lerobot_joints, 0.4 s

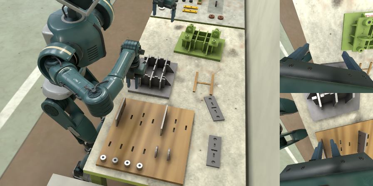R joints 102 40 -88 127 -78 91 -2, 328 -111 977, 1 1 -100, 100 0 1, 26. L joints 0 115 2 108 -66 85 -94, 360 440 1019, -1 1 -100, 93 -36 -1, 110. Torso joints 345. Base. Camera 589 -1012 1875, -17 68 -71, 97 25 0
{"right_j1.pos": 101.9, "right_j2.pos": 39.7, "right_j3.pos": -88.5, "right_j4.pos": 127.2, "right_j5.pos": -77.6, "right_j6.pos": 91.3, "right_j7.pos": -2.4, "right_grip.pos": 23, "left_j1.pos": 0.2, "left_j2.pos": 114.8, "left_j3.pos": 1.7, "left_j4.pos": 108.2, "left_j5.pos": -66.0, "left_j6.pos": 84.5, "left_j7.pos": -93.9, "left_grip.pos": 100, "t1.pos": 344.6, "forward.pos": 0.0, "left.pos": 0.0, "turn_left.pos": 0.0}

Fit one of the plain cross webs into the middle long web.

{"right_j1.pos": 99.6, "right_j2.pos": 54.0, "right_j3.pos": -89.8, "right_j4.pos": 137.9, "right_j5.pos": -80.4, "right_j6.pos": 90.9, "right_j7.pos": -6.2, "right_grip.pos": 23, "left_j1.pos": 0.0, "left_j2.pos": 114.8, "left_j3.pos": 1.7, "left_j4.pos": 108.2, "left_j5.pos": -66.1, "left_j6.pos": 84.4, "left_j7.pos": -93.9, "left_grip.pos": 100, "t1.pos": 344.8, "forward.pos": 0.0, "left.pos": 0.1, "turn_left.pos": 0.0}
